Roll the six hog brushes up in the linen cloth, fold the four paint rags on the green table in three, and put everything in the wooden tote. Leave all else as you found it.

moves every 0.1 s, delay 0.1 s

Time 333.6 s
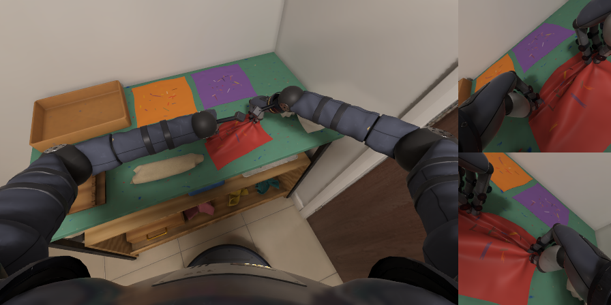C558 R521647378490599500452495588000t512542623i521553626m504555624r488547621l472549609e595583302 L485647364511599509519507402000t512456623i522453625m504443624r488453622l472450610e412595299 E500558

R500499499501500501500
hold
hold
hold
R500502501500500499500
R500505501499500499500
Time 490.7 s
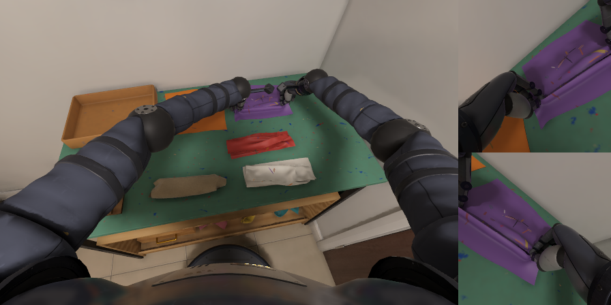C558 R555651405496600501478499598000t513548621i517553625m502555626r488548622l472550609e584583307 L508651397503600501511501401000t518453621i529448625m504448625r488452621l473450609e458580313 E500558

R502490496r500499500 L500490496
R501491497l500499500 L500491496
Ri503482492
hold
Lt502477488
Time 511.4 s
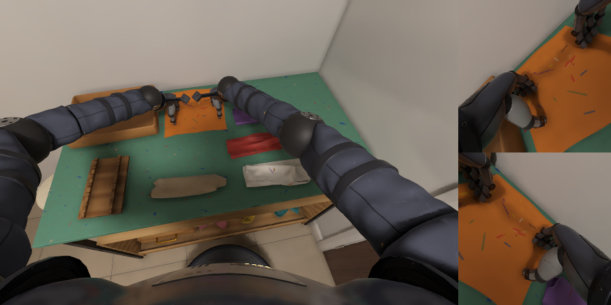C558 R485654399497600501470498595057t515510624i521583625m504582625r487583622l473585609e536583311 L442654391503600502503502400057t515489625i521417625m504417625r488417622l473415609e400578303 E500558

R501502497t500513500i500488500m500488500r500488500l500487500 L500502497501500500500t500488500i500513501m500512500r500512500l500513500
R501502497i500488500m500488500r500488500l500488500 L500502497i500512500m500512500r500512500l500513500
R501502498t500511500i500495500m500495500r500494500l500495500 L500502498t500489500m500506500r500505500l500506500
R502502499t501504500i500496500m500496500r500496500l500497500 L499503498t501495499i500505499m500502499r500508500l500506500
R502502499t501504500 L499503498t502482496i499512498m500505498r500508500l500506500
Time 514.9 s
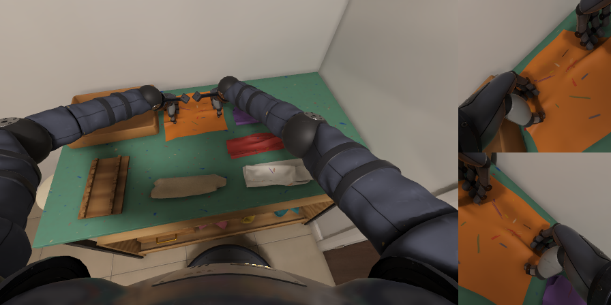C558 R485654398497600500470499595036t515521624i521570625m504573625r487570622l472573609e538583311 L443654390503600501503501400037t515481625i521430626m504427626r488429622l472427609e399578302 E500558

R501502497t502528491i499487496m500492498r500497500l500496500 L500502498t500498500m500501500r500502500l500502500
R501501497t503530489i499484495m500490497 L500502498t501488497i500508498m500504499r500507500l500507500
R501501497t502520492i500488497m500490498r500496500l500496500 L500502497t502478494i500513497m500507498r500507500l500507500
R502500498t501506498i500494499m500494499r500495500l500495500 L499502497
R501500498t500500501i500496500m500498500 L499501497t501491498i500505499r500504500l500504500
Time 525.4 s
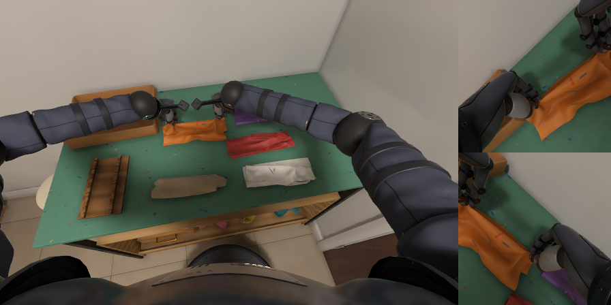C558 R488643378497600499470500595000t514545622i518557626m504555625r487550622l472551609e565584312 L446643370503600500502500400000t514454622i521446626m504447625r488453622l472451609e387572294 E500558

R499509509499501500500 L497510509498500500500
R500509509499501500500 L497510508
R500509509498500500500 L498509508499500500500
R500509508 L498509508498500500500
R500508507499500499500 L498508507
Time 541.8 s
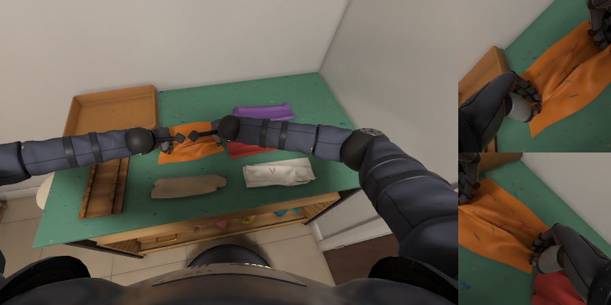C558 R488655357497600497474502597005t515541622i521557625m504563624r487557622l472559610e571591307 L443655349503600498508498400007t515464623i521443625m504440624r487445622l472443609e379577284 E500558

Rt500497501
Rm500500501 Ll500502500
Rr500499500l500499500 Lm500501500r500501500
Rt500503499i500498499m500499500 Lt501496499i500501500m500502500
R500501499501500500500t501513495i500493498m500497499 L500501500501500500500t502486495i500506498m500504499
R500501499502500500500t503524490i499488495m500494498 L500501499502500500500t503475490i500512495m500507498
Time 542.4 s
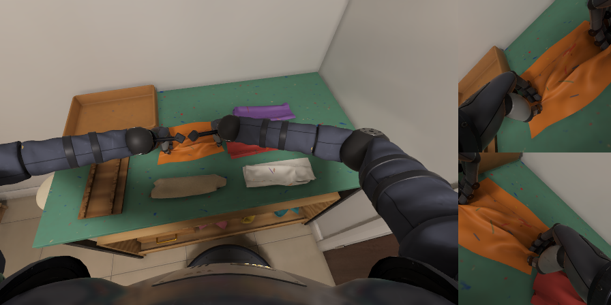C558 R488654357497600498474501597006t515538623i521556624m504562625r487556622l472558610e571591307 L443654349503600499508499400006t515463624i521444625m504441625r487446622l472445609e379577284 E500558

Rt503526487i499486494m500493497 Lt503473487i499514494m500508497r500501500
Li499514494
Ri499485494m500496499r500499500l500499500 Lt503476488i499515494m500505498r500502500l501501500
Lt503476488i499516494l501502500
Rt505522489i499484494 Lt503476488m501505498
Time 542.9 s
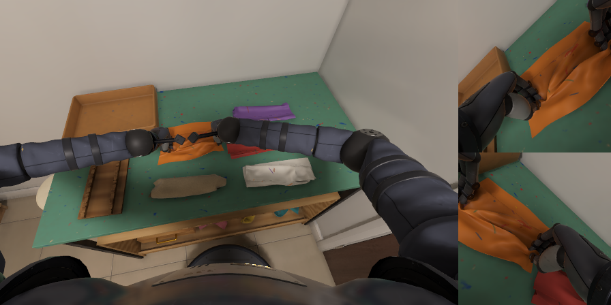C558 R488655357497600499474500597000t514544621i521556625m504558623r487556622l472557610e571591307 L443655349503600500508500400000t516457622i521444625m504446623r487447622l472445609e379577283 E500558

Rt505523489m501496499r500499500l500499500 Lt503476488i498517493r500501500l500502500
Ri499483493r500498500 Lm501506498r500501500
Rm501495498l500498500
Ri497483493m500494498 Lr500501500
Rt504522489r500499500 Lt503475487r500501500l500501500
hold
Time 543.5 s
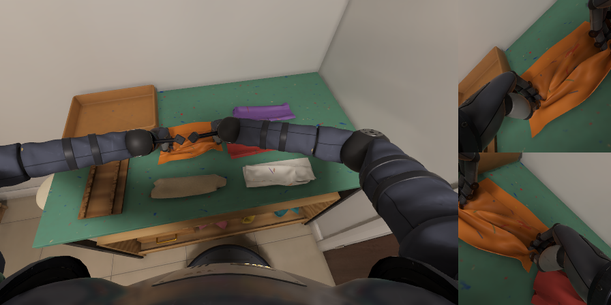C558 R488654357497600499474500597000t514546621i523555625m504558624r487553622l472555610e571591307 L443655349503600500508500400000t516456622i522445625m504447624r487449622l473447609e379577283 E500558

R501500500t505523488i498482492r500499500 L501500500
R501499500t506523488l500499500 L501499500
R501497501 L500497501i498518492
R500496501m501493497 L500495501
R500494500 L500494500i496517493m500507497
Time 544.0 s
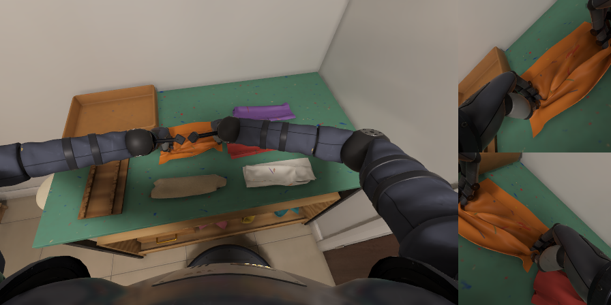C558 R488654356497600499474500597000t511546621i518556625m504559625r487552622l472554610e571591307 L443654349503600500508500400000t515455622i522445625m504446624r487450622l472448609e379577283 E500558

R499493499 L500494500i492513495r500501500
R499492500 L500492500i492513494
R499492501 L501491501i496516493l500501500
R500490501 L501490501t506477488r500501500
R500488501 L500489501
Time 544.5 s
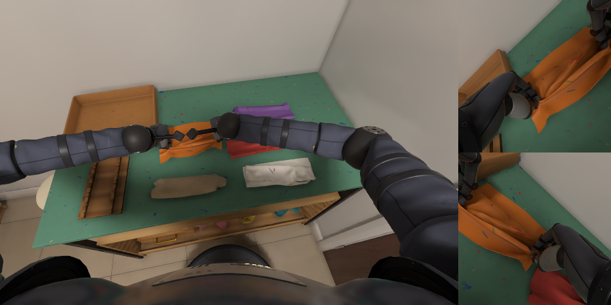C558 R487650357497600499474500597000t511546621i518556625m504559625r487552622l472554610e572590308 L443650349503600500508500400000t512453621i519446625m503445625r487451622l472448609e378575283 E500558

R500487501 L500487501i501518492m501509496
R500487501 L500486501
R500491500 L500491501
L500497500
hold
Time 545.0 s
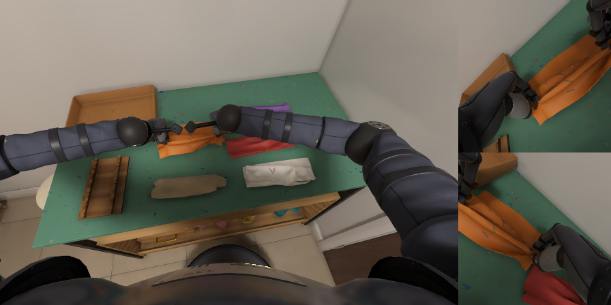C558 R487644357497600499474500597000t511546621i518556625m504559625r487552622l472554610e572587309 L443644350503600500508500400000t510453621i518446625m503445625r487451622l472449609e377573283 E500558

hold
R500497500 L500497500
R500495500501500500500 L500494500501500501500
R500493500 L500491499e498493501
R500491499 L500490497
R501490497501500501500e503494502 L501489496501500500500
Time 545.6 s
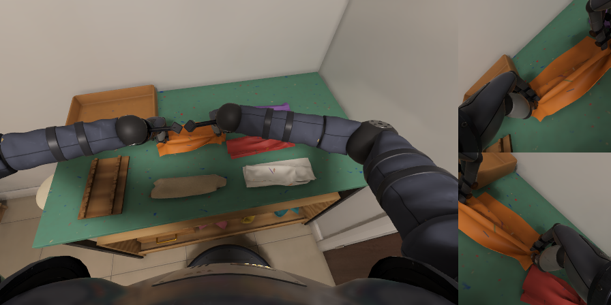C558 R487642357497600500474499597000t511546621i518556625m504559625r487552622l472554610e573587309 L443641349502600501508501400000t510453621i518446625m503445625r487451622l472449609e377571283 E500558

R501491496 L501489495
R501492494501500500500 L501490493501500500500
R502493492502500500500 L502492491502500500500
R502495491 L502495491
R502497490501500500500 L502497491501500500500
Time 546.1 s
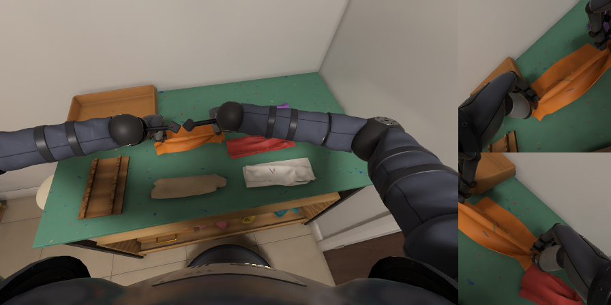C558 R488637355496600503474496597000t511546621i518556625m504559625r487552622l472554610e575585310 L443636346503600504508503400000t510453621i518446625m503445625r487451622l472449609e375569281 E500558

R501498490501500500500 L501497491501500501500
R501498492 L501498492
R501499493 L501499494501500500500
R501500495501500500500 L501500495
R501500497
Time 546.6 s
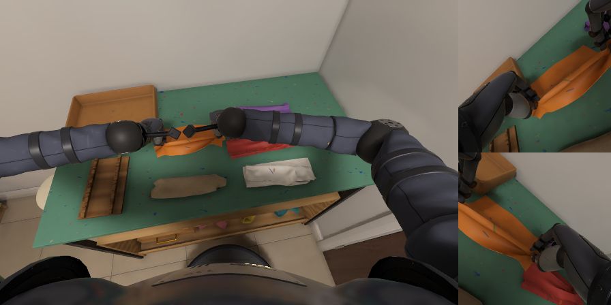C558 R488636350496600504475495597000t511546621i518556625m504559625r487552622l472554610e577586309 L444635342502600505508505400000t510453621i518446625m503445625r487451622l472449609e374569279 E500558

hold
hold
hold
hold
R500499503 L500499503
R500499506499500500500 L500498507
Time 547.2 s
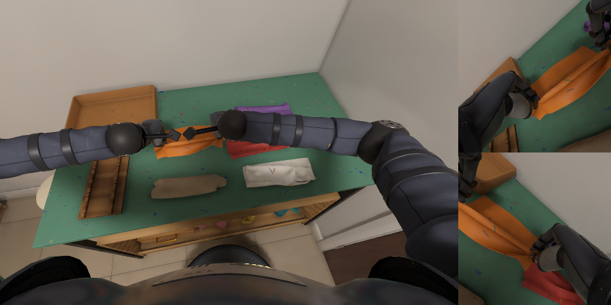C558 R489636349496600505475494597000t511546621i518556625m504559625r487552622l472554610e577586308 L444635341502600506508506400000t511453621i518446625m503445625r487451622l472449609e374570279 E500558

R499500508 L499498510499500500500
R499500509 L499499511
R500499511499500500500 L499499512499500500500
R500499511 L499498513
R499499512499500500500 L499499514499500499500
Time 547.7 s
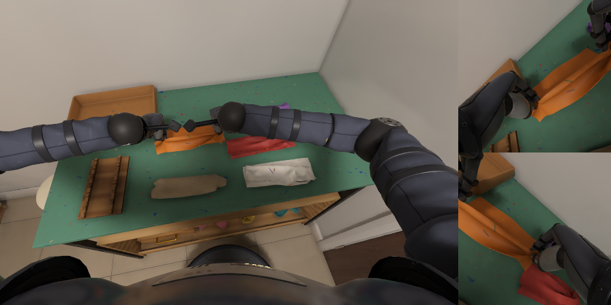C558 R488636355496600503475496597000t511546621i518556625m504559625r487552622l472554610e576585309 L444634347502600504508504400000t510453621i518446625m503445625r487451622l472449609e375569281 E500558

R499500512499500500500e496494504 L500500513
R500501512499500500500 L500501513499500500500
R501502512498500500500 L500502513499500500500
R501503512 L500503512499499500500
R501504512499500500500 L500505511499500500500
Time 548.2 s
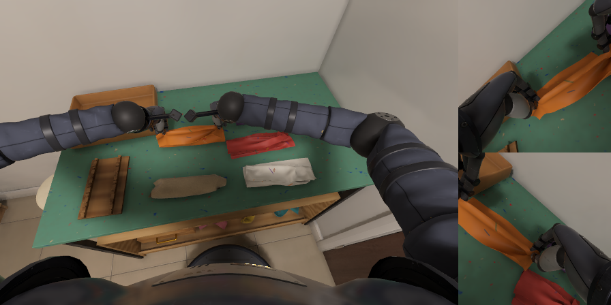C558 R488636361497600500475499597000t511546621i518556625m504559625r487552622l472554610e574583311 L444635354503600502508501400000t510453621i518446625m503445625r487451622l472449609e378569284 E500558

R501506511 L501507511499500500500e506499508
R501507510499500500500 L501508511499500500500
R501507510 L501507511499500500500
R501507511499501500500 L501508509
R501507510 L500508509499500500500
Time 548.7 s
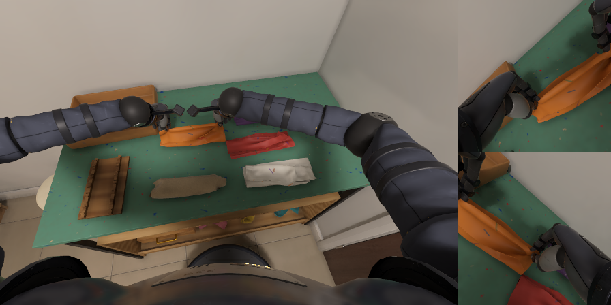C558 R488640367497600498475501597000t511546621i518556625m504559625r487552622l472554610e571583311 L444639361503600499508499400000t511453621i518446625m503445625r487451622l472449609e381570289 E500558

R500508510499500499500 L500508510498500499500
R500508510 L501508510
R501508510499500500500 L500509510499499500500
R501508509498500500500 L500509509
R500508508 L500509509499500500500
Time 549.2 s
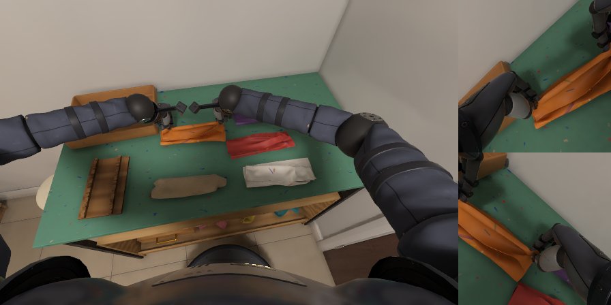C558 R489644373498600496475504597000t511546621i518556625m504559625r487552622l472554610e567584312 L444644366504600497509496400000t510453621i518446625m503445625r487451622l472449609e384572292 E500558

R500508508 L500509509
R499509508499500500500 L500509508499500500500
R500509508 L499510508
R500508508 L499510507
R499507506500500500500 L499508506500500500500
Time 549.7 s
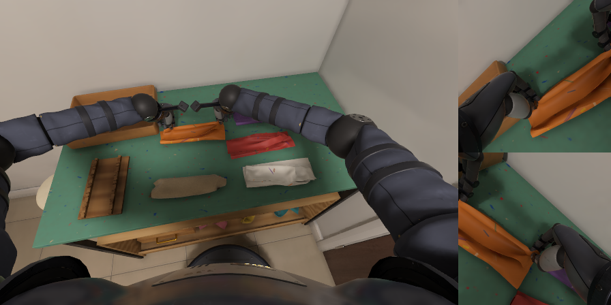C558 R489649377498600494475506597000t511546621i518556625m504559625r487552622l472554610e562585312 L444649371504600495508494401000t511453621i518446625m503445625r487451622l472449609e388574294 E500558

R499506505 L499506505
R500505504 L500505504499500500500
R500504503 L500504503
hold
L499502500
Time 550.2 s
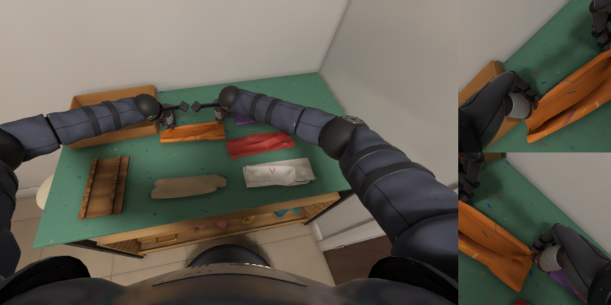C558 R488652380498600493475506597000t510546621i518556625m504559625r487552622l472554610e559586312 L444652373504600494508493401000t511453621i518446625m503445625r487451622l472449609e390576296 E500558

R500500500
hold
hold
R500500500499500500500
hold
R500499501t507516492i502485494m501495497r500502500l500503500 L500500500t507484492i502514494m502506497r500497500l499497500
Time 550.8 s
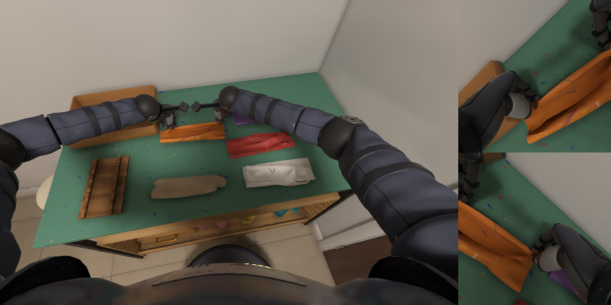C558 R488653380498600493475506597000t511546621i518556625m504559625r487552622l472554610e559586312 L444653373504600494508494401000t511453621i518446625m503445625r487451622l472449609e390576296 E500558

R500499502t505499499i503497498m500501499r500509500l500505500 L500499501t505501499i503501498m502497499r500493500l499493500
R499498503t504484503i503508500m500507500r500513500l500512500 Lt504516503i503489500m501490500r499481502l499485501
R499498504t504481503i501510500m500508501l499511500 L500498501t503520503i501488500m500490500r500485501l500488500
R499499505t503481503i500512500r500508500l499510500 L500498502t503521503i500488500m500491500r501490499
R499499506t501491501i500505500l501505500 L500497502t501509501i500495500m500496500r501497498l501494499
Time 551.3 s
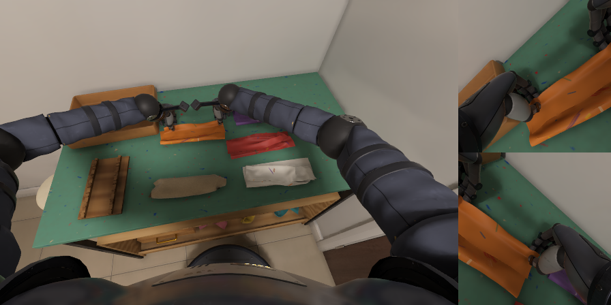C558 R488652381498600493475507597013t515535623i521562625m504564625r487563622l472564610e558586312 L443652373504600494508493401012t514465623i521438625m504437625r487436623l471437610e391576296 E500558

R498497507t500498500r500502500 L500496502i500499500m500499500
R498497508 L500496502t500498500r500499500
R499498505 L500497501
L500499500
hold
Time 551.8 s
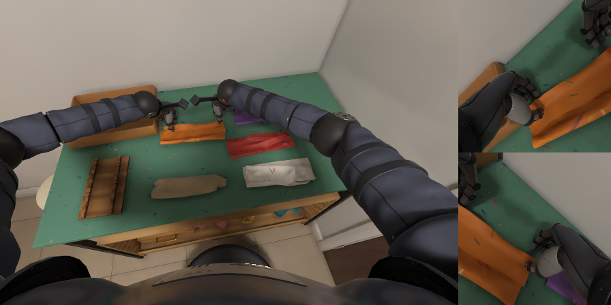C558 R487651384498600492475507597025t515527624i521567625m504567625r487567622l473569610e554585312 L443651374504600494508493401025t515473624i521433625m504433625r488433621l472431609e391575296 E500558

L500500500
R500500500
R500495501502500500500e503495503 L500495501501500500500
R500488501503500500500 L500489501503500500500e496493500
R500481500504500501500 L500483499505500501500
R500477498505500501500 L500479497506500501500
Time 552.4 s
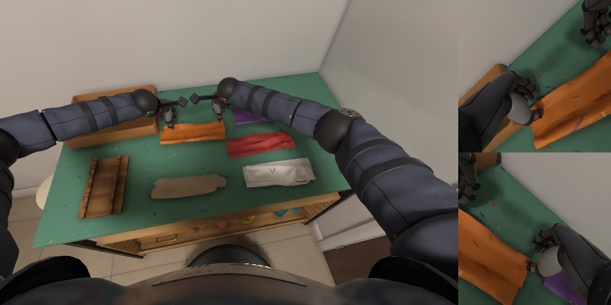C558 R487647385498600496475504597025t515527624i521567625m504567625r487567622l473569610e556583313 L443647375504600497508497400024t515473624i521433625m504433625r488433621l472431609e390574296 E500558

R502477493506500501500 L501478494505500501500
R502479489506500501500 L502479490505500501500
R502483487504500501500 L503483487505500501500
R502487487503500501500 L502487487504500500500
R502491488503500500500 L502490488502500500500
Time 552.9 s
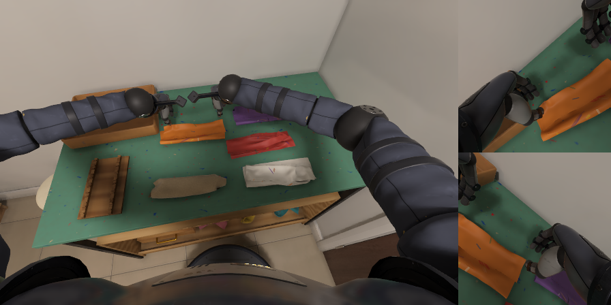C558 R488636381496600506475493597025t515527624i521567625m504567625r487567622l473569610e565581313 L444636370502600507508507401024t515472624i521433625m504433625r488433621l472431609e384571292 E500558

R502494490 L502493490501500500500
R501496494 L501496494501500500500
R501498498500500500500
R500500500
hold
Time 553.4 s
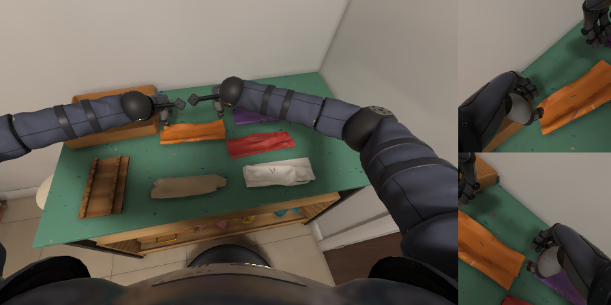C558 R489633377496600508475491596025t515527624i521567625m504567625r487567622l473569610e569581313 L444634367502600510509509401024t515472624i521433625m504433625r488433621l472431609e382570290 E500558

hold
R497502491 L499502493500502501500
R494505481e503503498 L497506486500504501500
R492512473500499500500e503507496 L495512480500506500500
R491519470e501513494 L495518477500506500500
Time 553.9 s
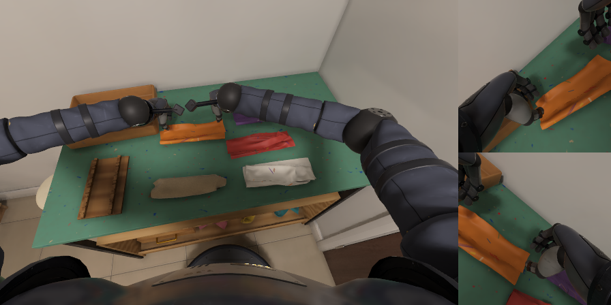C558 R487635372496600508475491596025t515527624i521567625m504567625r487567622l473569610e570581312 L444636363502600509504509401024t515472624i521433625m504433625r488433621l472431609e380570288 E500558

R493525475e499516493 L497525481500504500500
R497529485e498516492 L499529487500502500500
R500528493e498514493 L500528494
R501525497e498511494 L501524497
R501518499 L501518499
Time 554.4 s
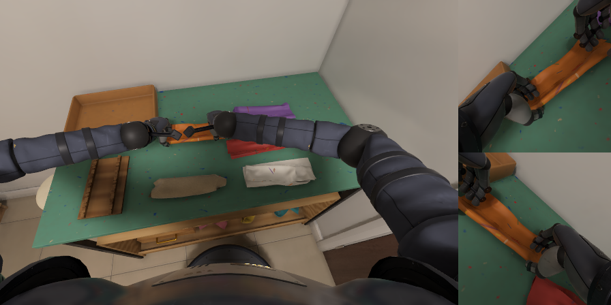C558 R485650362496600508474491596025t515527624i521567625m504567625r487567622l473569610e569589309 L443650355502600509499509400024t515472624i521433625m504433625r488433621l472431609e378575283 E500558

R500512499 L500513499
R500508499 L500508499
L500502500
Rt500500501
Lt500501501
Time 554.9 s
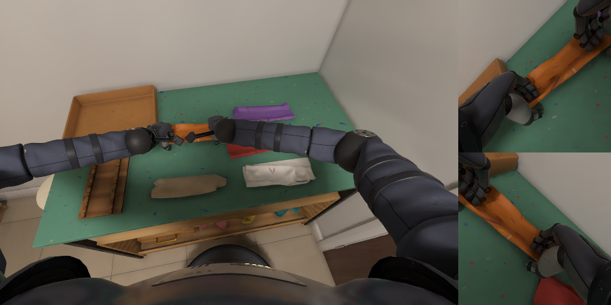C558 R484654362496600508474491596024t515527624i521567625m504567625r487567622l473569610e568592308 L443654356502600509499509400023t515472624i521433625m504433625r488433621l472431609e379578283 E500558

Rt500501501i500499501m500497500r500498500l500497500 Lt500500501i500502500m500502500r500502500l500503500
Rt500505500i500497500m500495500r500495500l500495500 Lt500497500i500504500m500505500r500505500l500505500
Rt500505500i500496500m500495500l500495500 L500502501t500495500i500504500
Rt500506500i500494500m500495500r500495500l500494500 Li500505500m500505500r500505500l500505500
Rt500506500m500495500r500495500l500494500 Lt500495500i500505500m500505500r500505500l500505500
Rt501507499i500495500m500495500r500495500l500494500 Lt500494500i500505500m500505500r500505500l500505500
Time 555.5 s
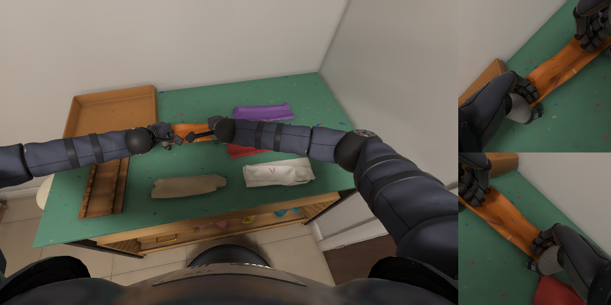C558 R484654362495600508474491596018t514529625i521563625m504562625r487562622l473563610e568592308 L443654356502600509499509400018t515471625i521438625m504438625r488438621l472436609e379578284 E500558

Rt501508499i500494500m500495500r500495500l500494499 Lt500493499i500505500m500505500r500505500l501505500
Rt501509499i500494500m500495500r500495500l500494499 L499503502t500492499i500505500m500505500r500505500l501505500
Ri500494500m500494500r500495500l500494500 Lt501491499i500505500m500505500r500505500l500505500
Rt500508499i500494499m500494499r500495500l500495500 Li500505500m500505500r500505500l500505500
Rt500507499i500494499m500494499r500495500l500495500 Lt500492499i500505500m500505500r500505500l500505500
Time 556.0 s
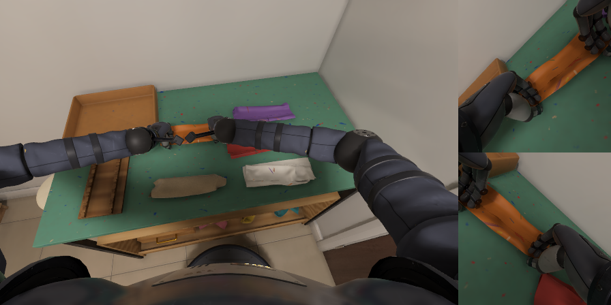C558 R484654362496600508474491596004t515535625i521555626m504554626r487554622l472554609e568592308 L443654356502600509499509400006t515467625i521445626m504446625r488446622l473444609e379578284 E500558

Rt500507500i500494499m500495500r500495500 Lt500491499i500506499m500505500r500505500l500505500
Rt500508499m500496500r500495500 L499502502t500492499i500506498m500505499r500504500l500504500
Rt500509499 L499502503t500491499m500504499
Rt501514496i499493498m500496498 Lt500490498i499502499m500502499
Rt503526490i498487495m501492496 Lt502481493i498509497m501504498
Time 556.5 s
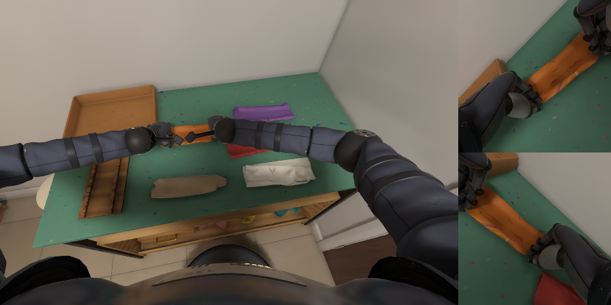C558 R484654362495600508474491596000t515538626i522551626m504549626r487547622l472549609e568592308 L443654356502600509499509400000t515463626i522450625m504451626r488452622l472451609e380578284 E500558

Rt504536482i497481491m501489494 Lt503470486i498516494m501508496
R501502501t504536481i498480491 L499503502t505464481i498520491m501510494
L499503502t505464482m501509495
Rt505533483 Lm502509495
Ri498481491
